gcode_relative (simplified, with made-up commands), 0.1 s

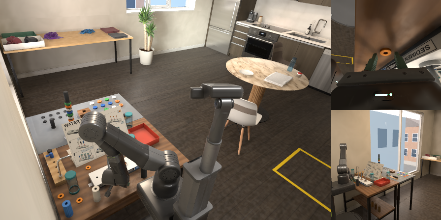R 276 156 21, 30 -46 -83, 83 56 0, 49. Base. Camera -510 480 1141, 66 -50 -56, -55 -83 8

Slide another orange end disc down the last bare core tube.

G4 P0
